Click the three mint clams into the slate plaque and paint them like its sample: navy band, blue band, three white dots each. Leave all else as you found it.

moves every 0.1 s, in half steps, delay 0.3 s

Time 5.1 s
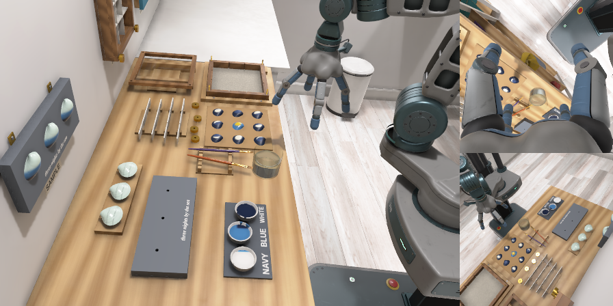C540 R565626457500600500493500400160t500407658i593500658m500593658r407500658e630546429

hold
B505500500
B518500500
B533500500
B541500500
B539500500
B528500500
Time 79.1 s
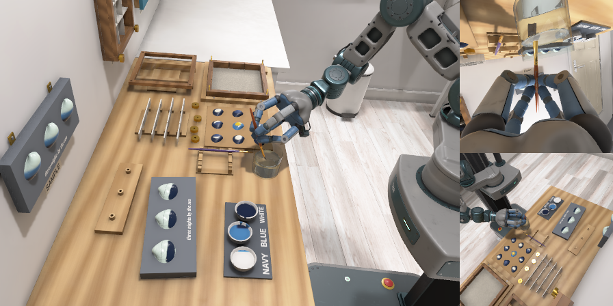C540 R531636436422529444512420441013t500485657i515500657m500517657r485500657e610562471

R468500479i487496493m502492496r510496495
R466500513i487496493m502492496r510496495
R482500542i487496493m502492496r510496495
R505500550i487496493m502492496r510496495
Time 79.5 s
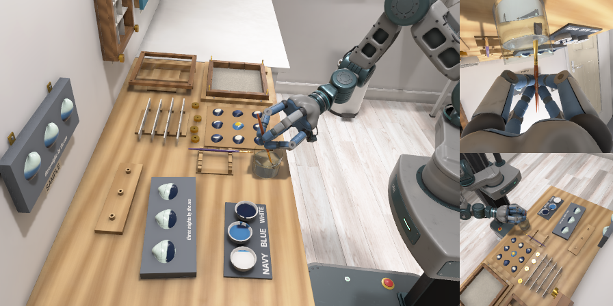C540 R535636429423530444512420441013t500485657i515500657m500517657r485500657e610560467

R526498530i487496493m502492496r510496495
R535498499i487496493m502492496r510496495
R524500465i487496493m502492496r510496495
R503500450i487496493m502492496r510496495
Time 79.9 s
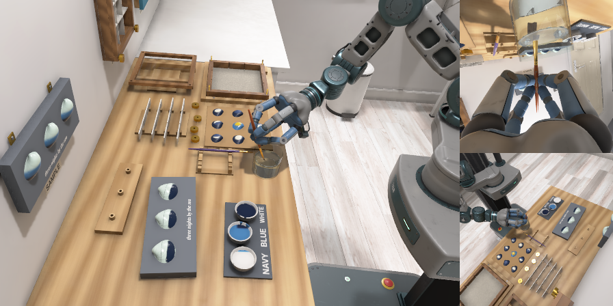C540 R530636435423530444512420441013t500485657i515500657m500517657r485500657e609561470

R480500462i487496493m502492496r510496495
R468500490i487496493m502492496r510496495
R469500525i487496493m502492496r510496495
R485500547i487496493m502492496r510496495
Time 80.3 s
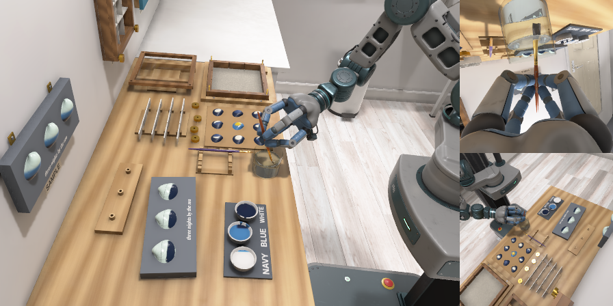C540 R535636430422530444512420441013t500485657i515500657m500517657r485500657e611560468

R513500544i487496493m502492496r510496495
R533500523i487496493m502492496r510496495
R533500485i487496493m502492496r510496495e525496492
R520500458i487496493m502492496r510496495
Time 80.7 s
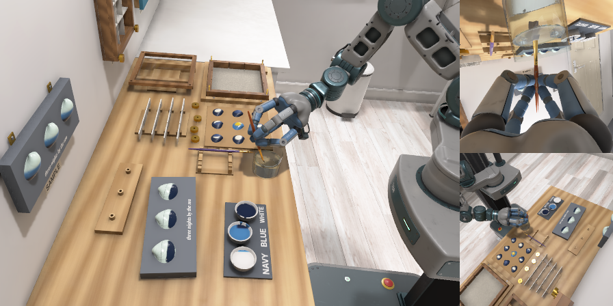C540 R529636433423530444512420441013t500485657i515500657m500517657r485500657e608561470

R496500452i487496493m502492496r510496495
R475500467i487496493m502492496r510496495
R466500503i487496493m502492496r510496495
R473500532i487496493m502492496r510496495
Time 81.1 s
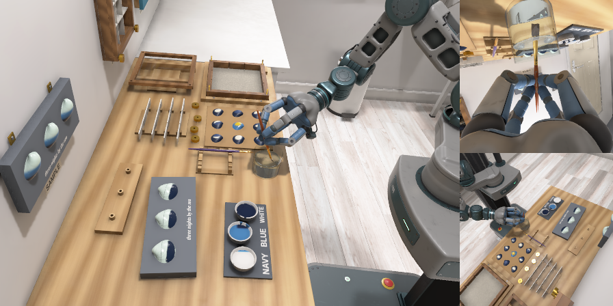C540 R535636432423530444512420441013t500485657i515500657m500517657r485500657e612560469

R496500549i487496493m502492496r510496495
R519500541i487496493m502492496r510496495
R534498510i487496493m502492496r510496495
R531498477i487496493m502492496r510496495
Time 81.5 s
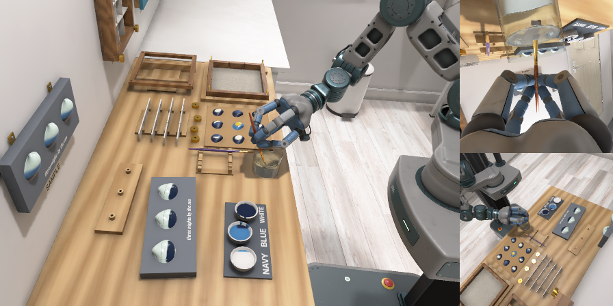C540 R529636431423530444512420441013t500485657i515500657m500517657r485500657e608561468

R511500454i487496493m502492496r510496495
R488502454i487496493m502492496r510496495
R470502479i487496494m502492496r510496495
R466500511i487496494m502492496r510496495
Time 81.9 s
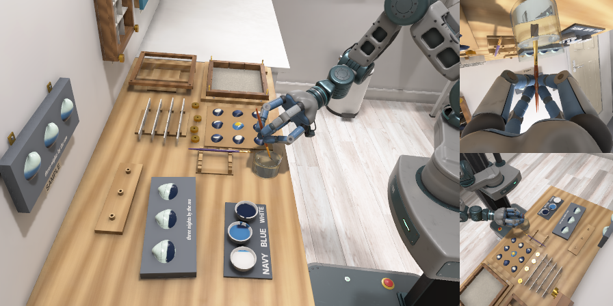C540 R534636435423530444512420441013t500485657i515500657m500517657r485500657e612560470

R482498542i487496493m502492496r510496495
R500496548i487496493m502492496r510496495
R510484522i487496493m502492496r510496495
R510468491i487496493m502492496r510496495
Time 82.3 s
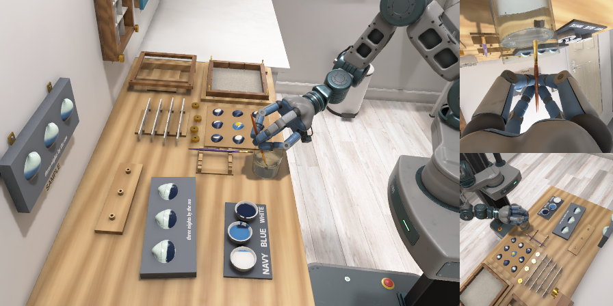C540 R530636429423530444512420441013t500485657i515500658m500517657r485500657e607560468

R511450479t500506497i487496493m502492496r510496495
R510442483i487496493m502492496r510496495
R506450492i487496493m502492496r510496495
R499466498i487496493m502492496r510496495
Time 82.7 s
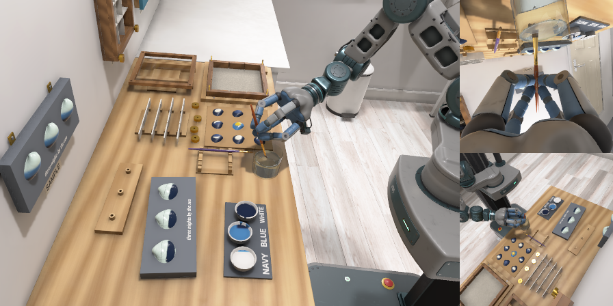C540 R531633434423530444512420441013t500485657i515500658m500517657r485500657e611558469

R498484501i487496493m502492496r510496495
Ri487496493m502492496r510496495
Ri487496493m502492496r510496495
Ri487496493m502492496r510496495
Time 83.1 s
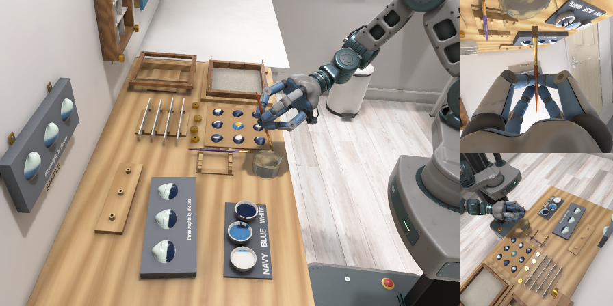C540 R532623432423530444511420441013t500485657i515500657m500516657r485500657e616550464

R498500492i487496493m502492496r510496495
R491500467i487496493m502492496r510496495
R480500439502502499500i487496493m502492496r510496495
R468506415505508495500i487496493m502492496r510496495
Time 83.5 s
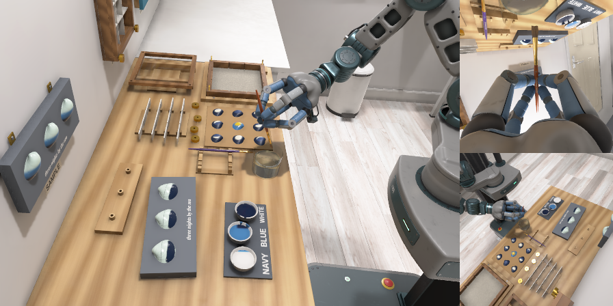C540 R532622432423530444512420441013t500485657i515500657m500516657r485500657e616549464

R462516402509514487500i487496493m502492496r510496495e477458413
R459522399514522482500i487496493m502492496r510496495
R460524401518526481500i487496493m502492496r510496495
R457526408520526480500i487496493m502492496r510496495e487458388
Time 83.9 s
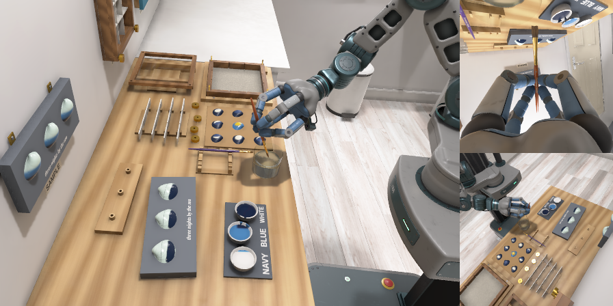C540 R529622423422531445510421440013t500485657i515500657m500516657r485500657e611546456

R454522411518526481500i487496493m502492496r510496495e487480396
R452518411518528481500i487496493m502492496r510496495
R449520408520530480500i488496493m502492496r510496495
R452530409518530481500i488496494m502492496r510496495
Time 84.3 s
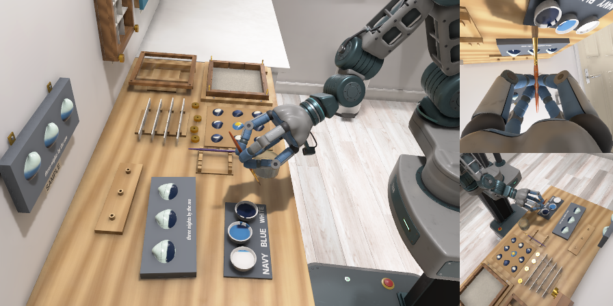C540 R519629400421548463488428431013t500485657i515500657m500516656r485500657e607537434

R460538419516526483500i488496494m502492496r510496495
R477548450512518489500i488496494m502492496r510496495
R491552482i488496494m502492496r510496495
R500534500i488496494m502492496r510496495
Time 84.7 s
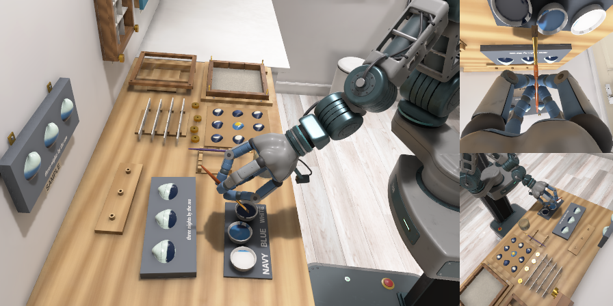C540 R509635381424563485466440427012t500485657i515500657m500516656r485500657e598539413

Ri488496494m502492496r510496495
Ri488496494m502492496r510496495
Ri488496494m502493496r510496495
Ri488496494m502493496r510496495
